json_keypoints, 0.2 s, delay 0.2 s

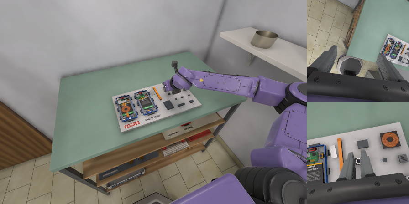R 585 -298 55, 63 0 -77, 0 -100 0, 16. L 506 338 385, 28 -18 -94, 17 -96 23, 94. Base. Head -22 48. Camera 123 -30 529, 62 -25 -74, -37 -93 0
{"right": {"points": [509.5, -297.5, 148.1, 585.5, -279.6, 55.1, 585.5, -315.8, 55.3]}, "left": {"points": [472.3, 359.4, 498.1, 515.7, 283.7, 397.9, 495.9, 392.9, 371.7]}, "base": [0.0, 0.0, 0.000], "head": [-0.384, 0.836]}

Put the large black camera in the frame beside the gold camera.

{"right": {"points": [548.8, -218.6, 152.8, 624.8, -201.8, 59.9, 624.8, -235.8, 60.0]}, "left": {"points": [473.0, 360.1, 497.6, 516.2, 284.3, 397.4, 496.5, 393.5, 371.2]}, "head": [-0.383, 0.836]}
